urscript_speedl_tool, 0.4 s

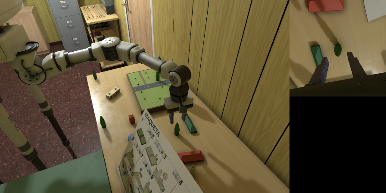R 99 587 565, 0 100 0, -96 0 -26, 45. Base. Camera 686, -5 62 78, 100 8 0

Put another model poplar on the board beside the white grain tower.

speedl(in_tool([0.000, 0.000, 0.137, 0.00, 0.00, 0.00]), a=5)
rq_move(151)
set_base([0.000, 0.000, 0.000])
